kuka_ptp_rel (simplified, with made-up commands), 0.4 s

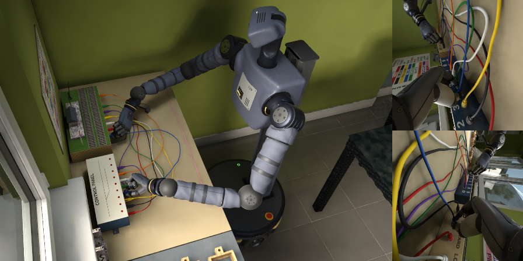R joints 26 36 -28 87 74 -36 -99, 654 -212 45, 82 -1 -58, 6 100 7, 0, tips 18 38 123, 16 57 125, 7 45 63, -10 43 56, -22 42 51. L joints 40 29 -45 79 71 -35 -96, 681 112 44, 81 -6 -58, 8 100 1, 0, tips 15 -38 123, 17 -58 125, 7 -45 63, -10 -43 56, -22 -42 51. Torso joints 683. Base. Camera 799 962 1413, -29 -59 -76, -92 38 5

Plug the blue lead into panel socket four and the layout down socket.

R: PTP_REL {A1 0.37, A2 -0.31, A3 -0.04, A4 -1.06, A5 0.77, A6 -0.02, A7 -1.09}
R: GRIP(0.5)
L: PTP_REL {A1 0.11, A2 -0.21, A3 -0.06, A4 -0.29, A5 -0.01, A6 0.00, A7 -0.07}
